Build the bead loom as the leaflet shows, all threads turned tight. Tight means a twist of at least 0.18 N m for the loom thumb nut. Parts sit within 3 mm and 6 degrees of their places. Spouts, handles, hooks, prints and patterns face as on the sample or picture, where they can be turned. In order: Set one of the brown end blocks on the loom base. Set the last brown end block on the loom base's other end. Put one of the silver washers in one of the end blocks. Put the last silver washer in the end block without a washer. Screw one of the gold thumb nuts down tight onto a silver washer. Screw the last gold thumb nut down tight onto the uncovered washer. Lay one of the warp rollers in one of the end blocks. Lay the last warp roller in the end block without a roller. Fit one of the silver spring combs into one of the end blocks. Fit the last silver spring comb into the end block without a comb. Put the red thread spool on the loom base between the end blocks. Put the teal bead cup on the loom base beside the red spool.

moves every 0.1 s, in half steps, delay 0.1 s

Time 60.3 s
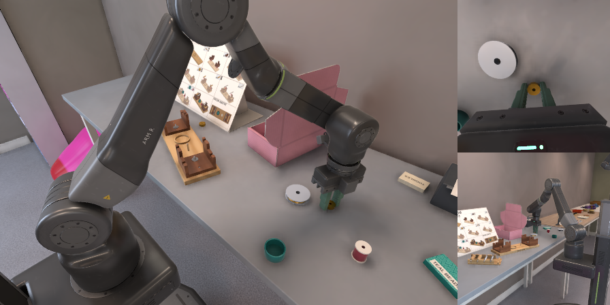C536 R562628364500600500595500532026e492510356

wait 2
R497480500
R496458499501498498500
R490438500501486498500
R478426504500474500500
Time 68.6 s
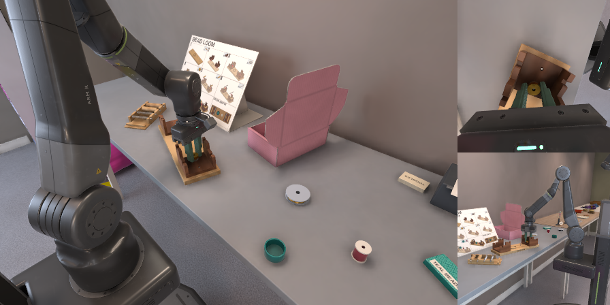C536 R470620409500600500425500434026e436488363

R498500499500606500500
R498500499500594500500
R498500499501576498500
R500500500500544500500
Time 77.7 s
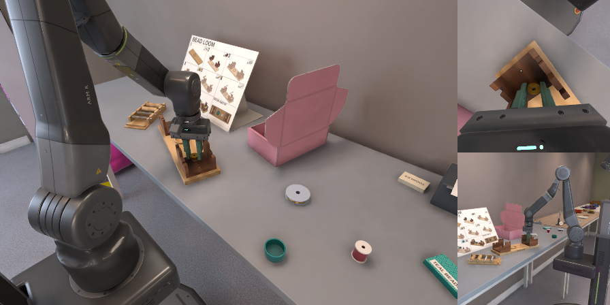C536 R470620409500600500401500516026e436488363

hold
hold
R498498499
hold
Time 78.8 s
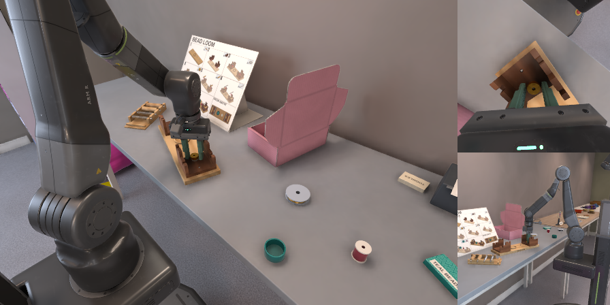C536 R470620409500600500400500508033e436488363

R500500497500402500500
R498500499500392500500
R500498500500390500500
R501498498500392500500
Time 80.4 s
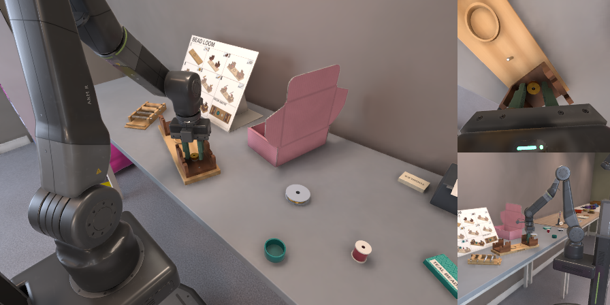C536 R470620409500600500600500497033e436488363

R500498500501392498500
R500498497498390499500
R500500497498390499500
R500500500500392500500
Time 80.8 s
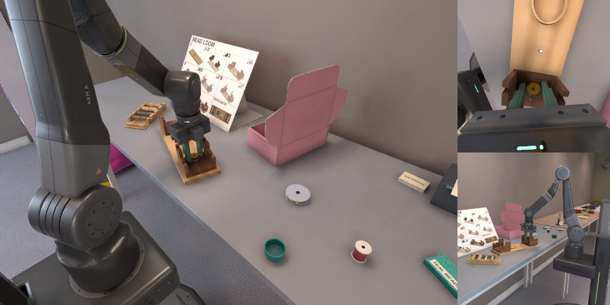C536 R470620409500600500569500572033e436488363

R500500500500392500500
R501498498500390500500
R500498497500390500500
R498500499500392500500
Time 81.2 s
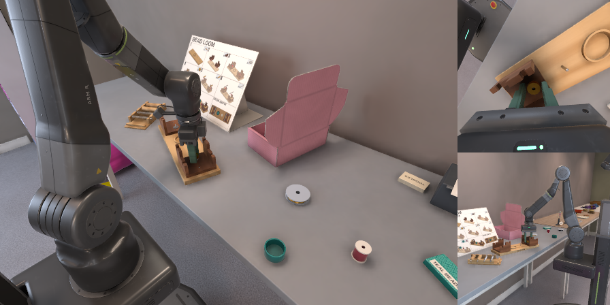C536 R470620409500600500494500600033e436488363

R500500500500394500500
R500500500500404500500
R501498498500424500500
R500498497500456500500
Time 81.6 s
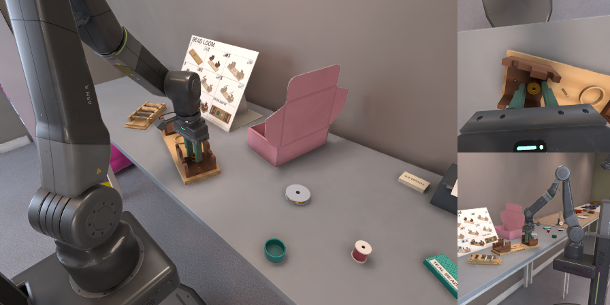C536 R470620409500600500425500566033e436488363

hold
R500500500
R500500500
R500500500500500500481
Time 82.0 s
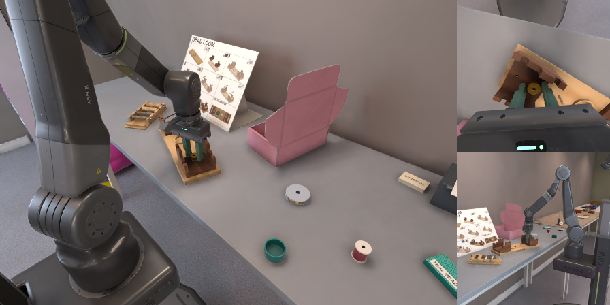C536 R470620409500600500413500550033e436488363

hold
hold
hold
hold
hold
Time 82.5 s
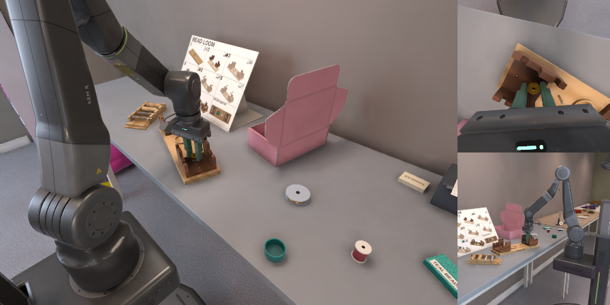C536 R470620409500600500413500550026e436488363

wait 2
R500500497503526500500
R500500497503554500500
R500500497500580500500
R500500497499598502500
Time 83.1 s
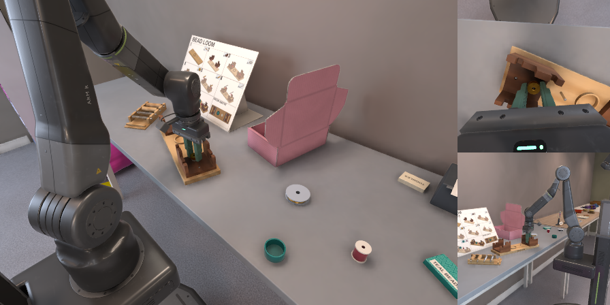C536 R470620409501600500430500572026e436488363

R500500497502606501500
R498500499502610501500
R498500499502610501500
R498500499502610501500
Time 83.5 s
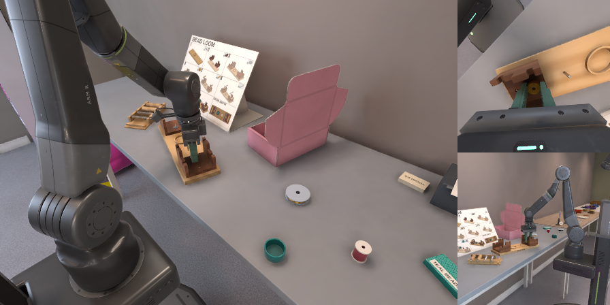C536 R470620409501600500504500600026e436488363

R498500499502608501500
R498500499502608501500
R500500500502610501500
R500500500502610501500
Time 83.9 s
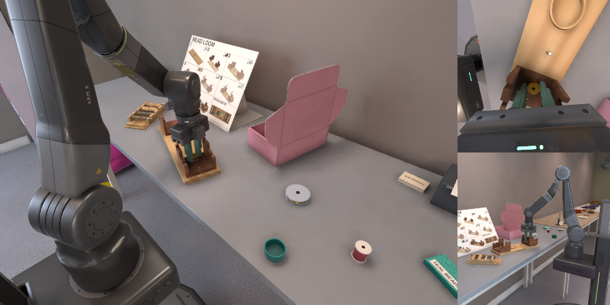C536 R470620409500600500569500572026e436488363

R500500500502610501500
R500500500502608501500
R500500500502608501500
R500500500500610500500
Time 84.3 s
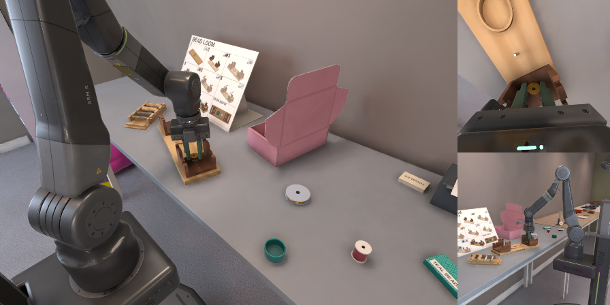C536 R470620409500600500600500497026e436488363

R500500500500610500500
R500500500501610498500
R500500500501608498500
R500500500500608500500
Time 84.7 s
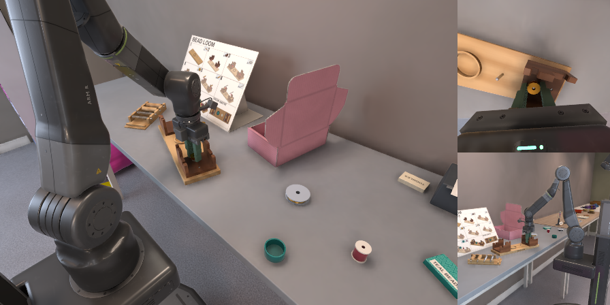C536 R470620409500600500565500424026e436488363

R501500498502610501500
R501500498502610501500
R501500498500608500500
R501500498500608500500
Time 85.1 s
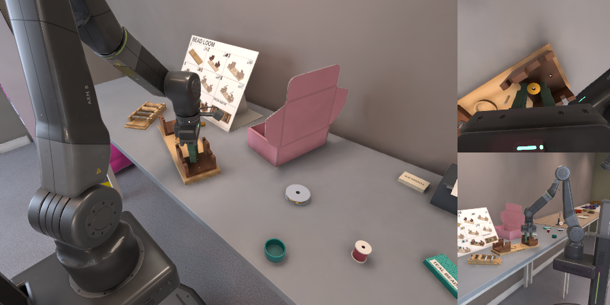C536 R470620409500600500488500401026e436488363

R501500498501610498500
R501500498501610498500
R501500498500608500500
R501500498501606498500
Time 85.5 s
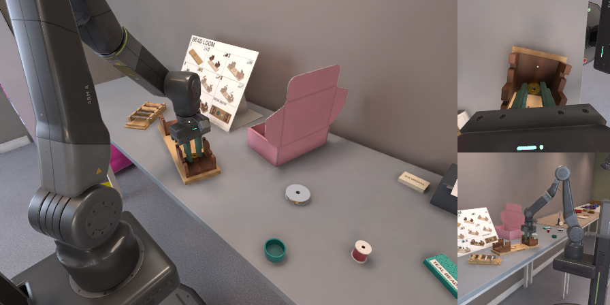C536 R470620409500600500418500442026e436488363

R501500498501596498500
R501500498501578498500
R500500497501544498500
hold
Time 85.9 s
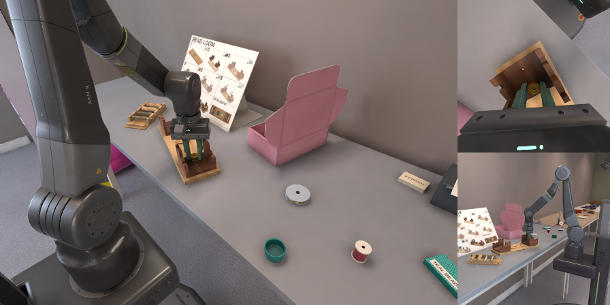C536 R470620409500600500400500510026e436488363

hold
R500500497500500500510
R500500497500500500507
hold
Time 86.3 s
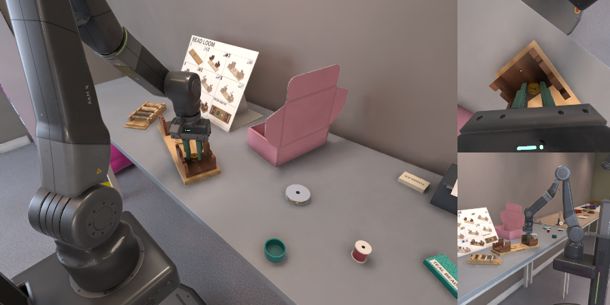C536 R470620409500600500401500516026e436488363

hold
hold
hold
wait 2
R500498500500474500500
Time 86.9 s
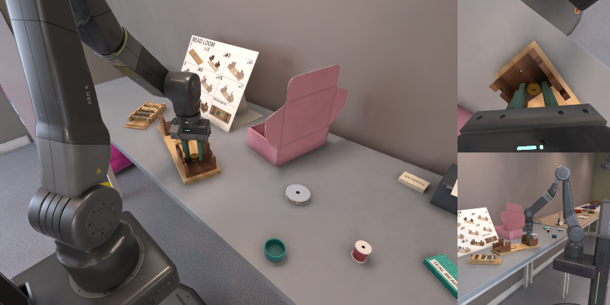C536 R470620409500600500401500516033e436488363

R500498500500446500500
R500500500500420500500
R501500498500402500500
R501498498500394500500
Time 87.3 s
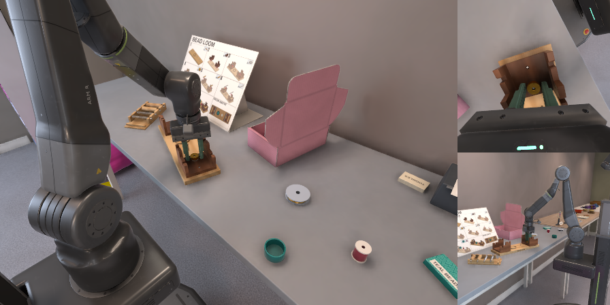C536 R470620409500600500405500469033e436488363

R498498499500390500500
R498500499500390500500
R501500498500392500500
R501500498500392500500
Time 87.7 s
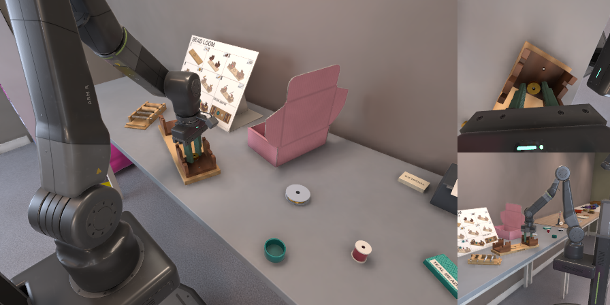C536 R470620409500600500468500405033e436488363

R500498500500390500500
R498498499500390500500
R498498499500392500500
R501500498500392500500
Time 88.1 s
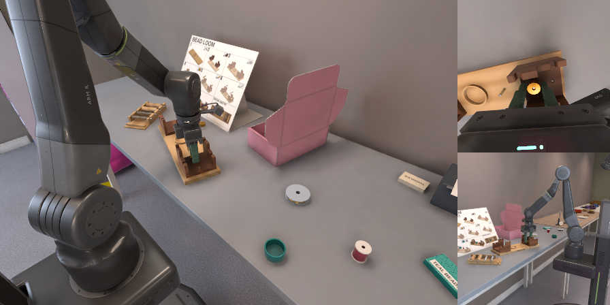C536 R470620409500600500539500408033e436488363

R501500498500390500500
R500500500500390500500
R498498499501392498500
R498498499501392498500
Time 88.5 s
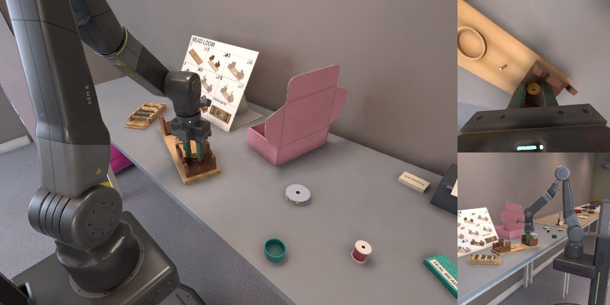C536 R470620409500600500597500476033e436488363

R501498498500390500500
R501500498498390499500
R500500500498392499500
R498498499500392500500
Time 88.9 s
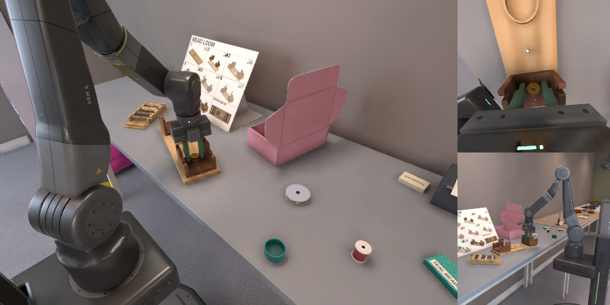C536 R470620409500600500588500547033e436488363

R501498498500390500500
R501500498500390500500
R500500500500392500500
R498498499500392500500
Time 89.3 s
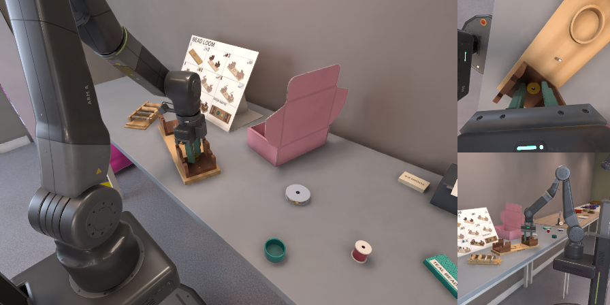C536 R470620409500600500524500597033e436488363

R498498499500390500500
R500500500500390500500
R501500498500394500500
R501498498501406498500
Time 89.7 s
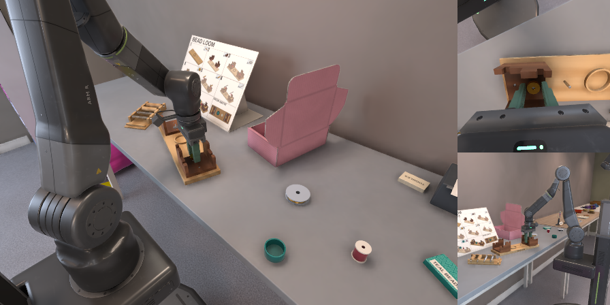C536 R470620409500600500445500584033e436488363

R500498500501424498500
R498500499500456500500
hold
R501500498500498500500
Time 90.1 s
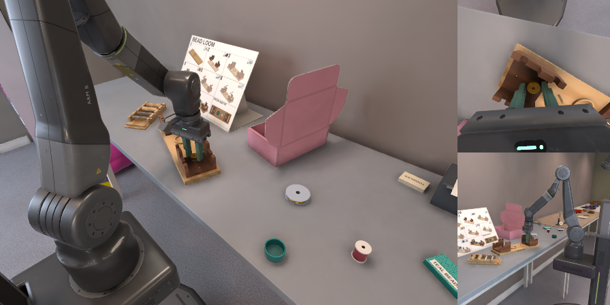C536 R470620409500600500413500550033e436488363

hold
R500498500500500500481
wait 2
R500500497
hold
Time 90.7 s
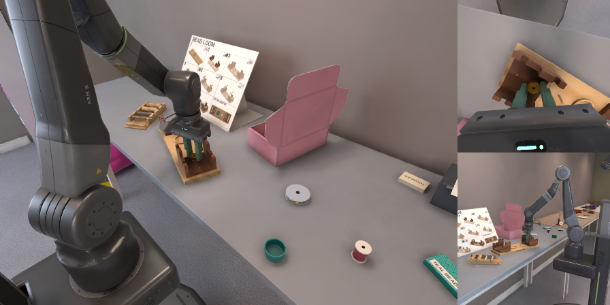C536 R470620409500600500413500550026e436488363

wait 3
R500500497500528500500
R500500497500558500500
R500500497502586501500
R500500497502604501500
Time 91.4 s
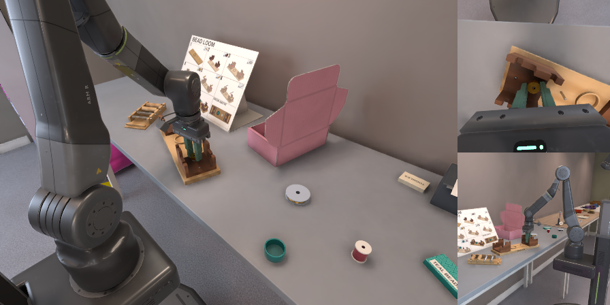C536 R470620409500600500426500567026e436488363

R498500499502612501500
R498500499502614501500
R498500499502616501500
R498500499502616501500
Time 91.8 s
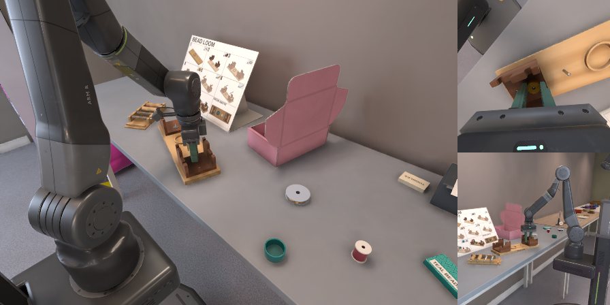C536 R470620409501600500499500600026e436488363

R500500500502614501500
R499500502502614501500
R499500502503614500500
R499500502503614500500
